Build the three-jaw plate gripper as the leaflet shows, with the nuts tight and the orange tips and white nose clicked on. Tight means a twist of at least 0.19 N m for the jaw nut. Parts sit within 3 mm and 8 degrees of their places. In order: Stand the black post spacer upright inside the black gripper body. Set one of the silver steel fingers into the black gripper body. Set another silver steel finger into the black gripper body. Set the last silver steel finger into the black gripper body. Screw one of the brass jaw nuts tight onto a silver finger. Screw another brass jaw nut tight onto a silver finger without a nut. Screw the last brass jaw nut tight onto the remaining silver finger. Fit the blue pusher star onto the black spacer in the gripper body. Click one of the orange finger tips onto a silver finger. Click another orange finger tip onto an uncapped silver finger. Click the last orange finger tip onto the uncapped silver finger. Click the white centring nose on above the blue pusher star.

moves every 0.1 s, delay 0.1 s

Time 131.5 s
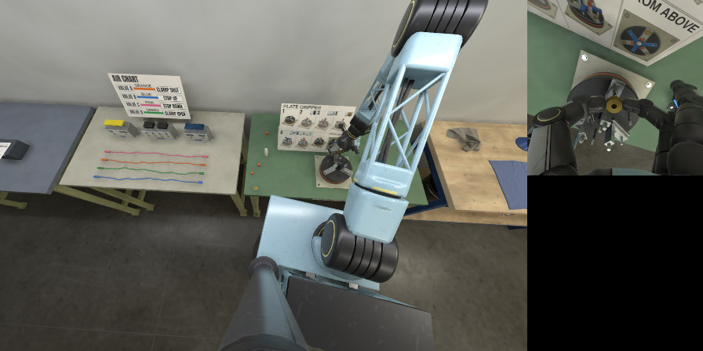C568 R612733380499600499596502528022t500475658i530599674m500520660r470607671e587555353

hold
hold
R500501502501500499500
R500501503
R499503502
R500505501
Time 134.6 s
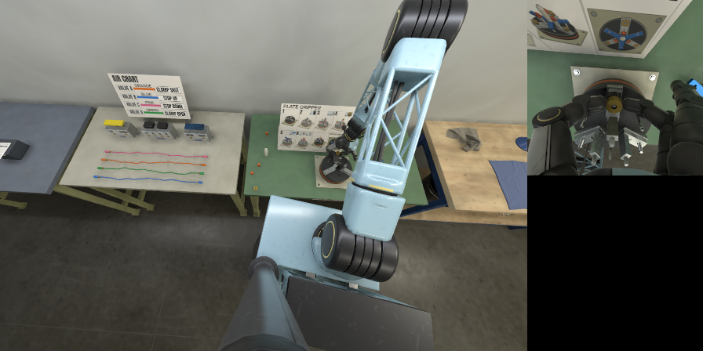C568 R612739380500600500600500494024t500474658i530600674m500521660r470603673e585560357

R501501510t500498500m500501500
R498500515500500500500t500496500m500504500
R488500508t500495500
R481500494t500498500i500511493m500504500r500510494
R487500479i500516490r500515490
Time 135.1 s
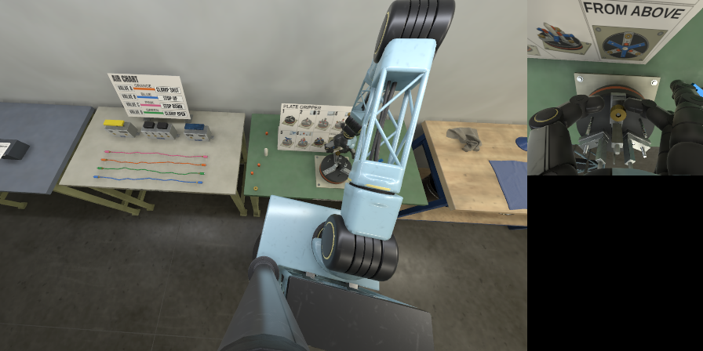C568 R609739384500600500600500493032t500471658i530600674m500526660r470603672e581561358

R500500470i500516490
R516501476m500491498
R528500492i500504497m500491497
R526500513i500504497m500498499r500504497
R513500526i500505495r500505496
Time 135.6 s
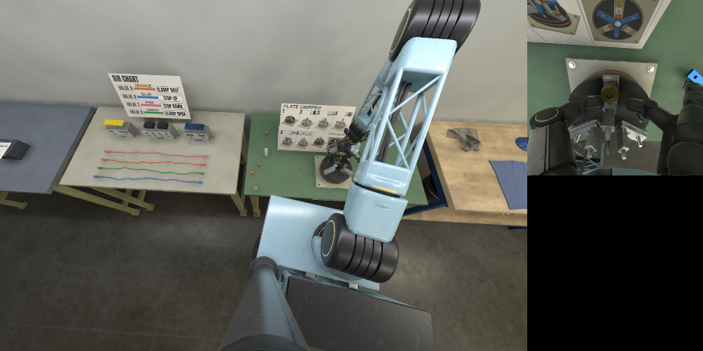C568 R615739376500600500600500493032t500470658i530617663m500525659r470618662e589559355

R497499530t500504499i500505496m500501501
R487500522t500509497i500503497
R478501504t500508498i500503497
R476499489t500502499i500504496r500502499
R485499477i500505496r500502498
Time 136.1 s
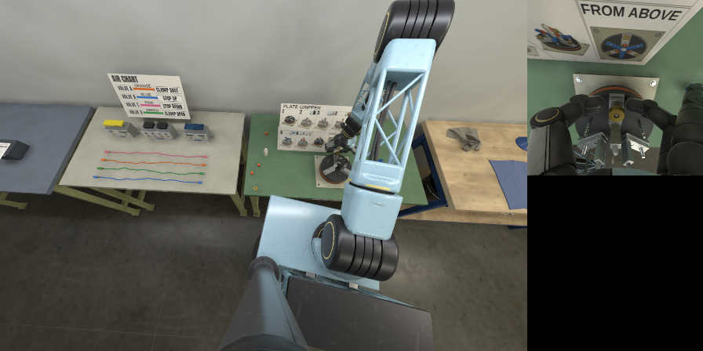C568 R609739384500600500600500493031t500472658i530620661m500526660r470623659e581561358

R500500472t500499500i500505496
R516501477i500505496m500491497r500501499
R528500493i500501499m500492497r500504496
R525500513m500498499
R513500526
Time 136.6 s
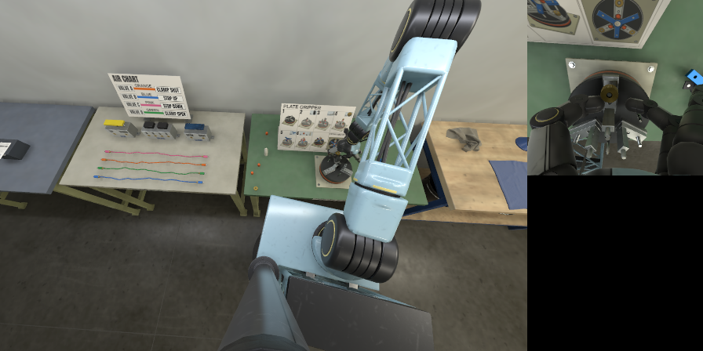C568 R615739376500600500600500493032t500471658i530624657m500525659r470622659e589559355

R498499530m500501501r500502498
R487500523t500508498
R478501505t500508498
R476499489t500503499
R485499477
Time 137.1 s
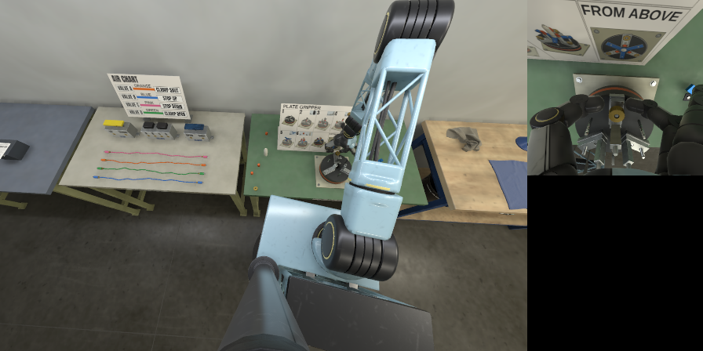C568 R609739384500600500600500493031t500472658i530624657m500526660r470621660e581561358

R500500471t500499500i500501499r500505496
R516501477m500491497r500503497
R528499493m500492497r500504497
R525500513m500498499
R513501526
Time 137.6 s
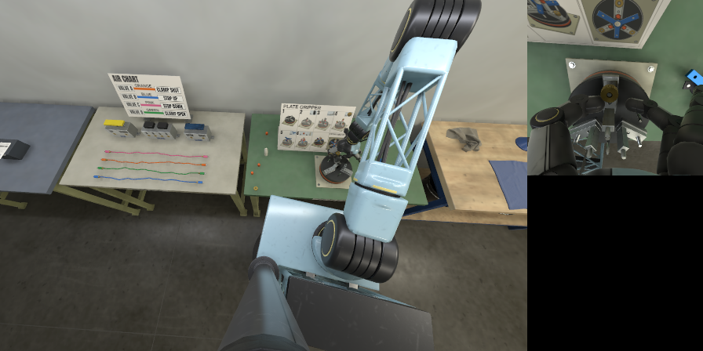C568 R615739376500600500600500493032t500471658i530625657m500526660r470625657e589559355

R498499530
R487500523t500508498
R478500504t500508498
R476499489t500503499
R486499477
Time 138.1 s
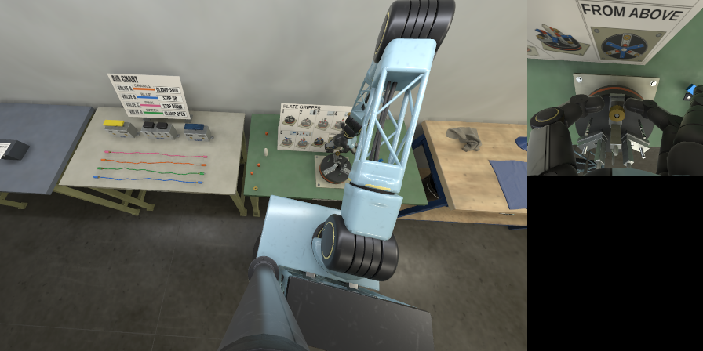C568 R609739384500600500600500493031t500472658i530625657m500526660r470624658e581561358

R499501471t500499500
R515501477
R528499493m500492498
R526500514m500498499
R513501526m500500501
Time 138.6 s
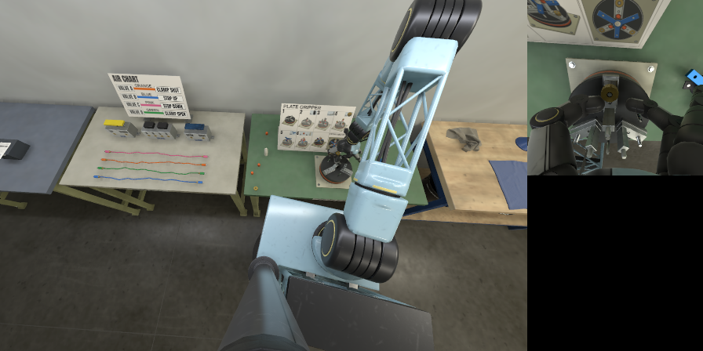C568 R615739376500600500600500493032t500471658i530625657m500526660r470624658e589559355

R497499530m500501500
R487500523t500508498
R478501505t500508498m500501500
R476499489t500503499
R486499477
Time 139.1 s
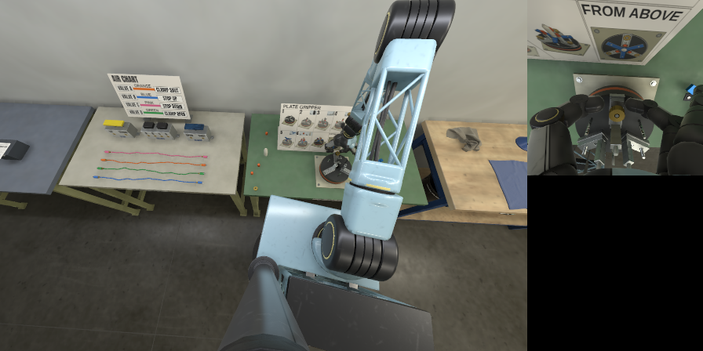C568 R609739384500600500600500493032t500472658i530625657m500526660r470624658e581561358

R500500471t500499500m500497499
R516501477m500491497
R528499493m500492498
R525500513m500498499
R513501526m500500501
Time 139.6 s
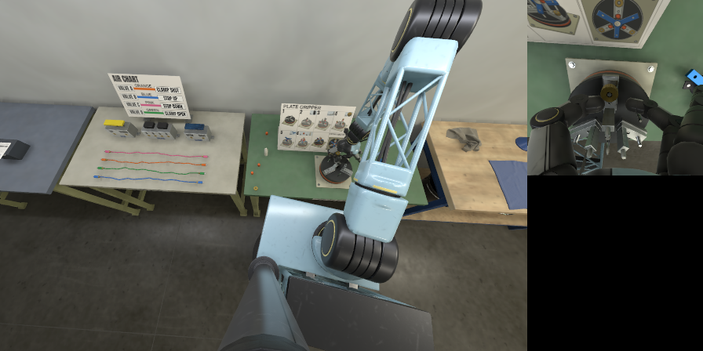C568 R615739376500600500600500493032t500471658i530625657m500526660r470624658e589559355

R497499530
R487500524t500508498
R478500505t500508498
R476499489t500503499
R486499477
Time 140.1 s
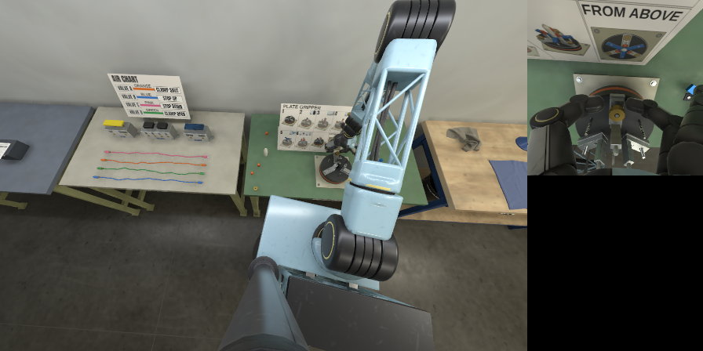C568 R609739384500600500600500493032t500472658i530625657m500526661r470624658e581561358

R500501472t500499500m500497498
R516501477m500491496
R527499493m500492497
R525500513m500498499
R513501526m500500501
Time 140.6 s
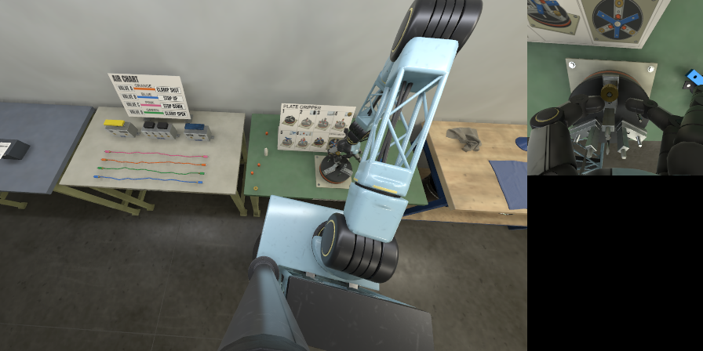C568 R614739376501600500600500493031t500472657i530625657m500526659r470624658e590559355

R498499530m500501501
R490500524t500508498
R489500511t500508498
Rt500503499
R499499500
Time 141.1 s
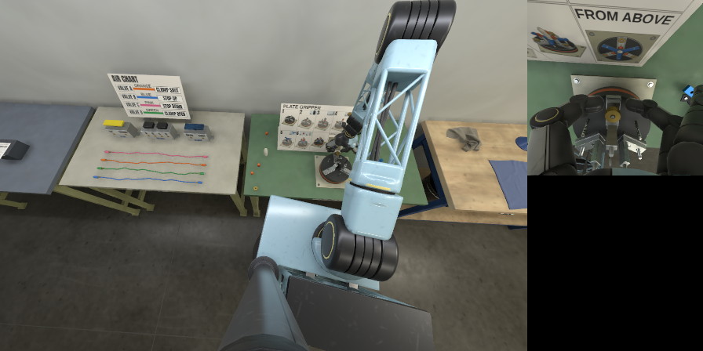C568 R612739386500600500600500493031t500472658i530625657m500526660r470624658e582562358

Rt500499500
R497501499
R487500494
R480500487
R488500477
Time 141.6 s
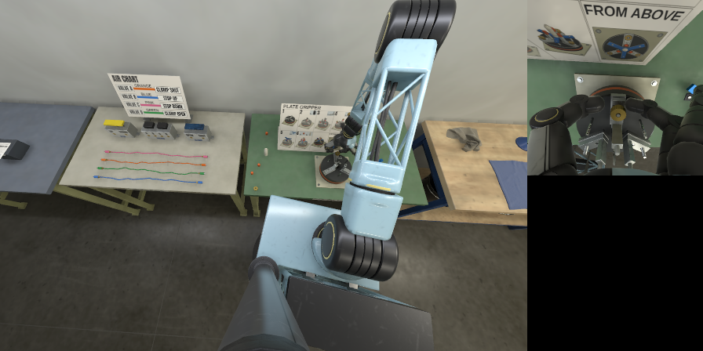C568 R610739385500600500600500493031t500471658i530625657m500526660r470624658e581561358

R500500470
R516500476m500491497
R528499493m500492497
R526500513m500498499
R513501526
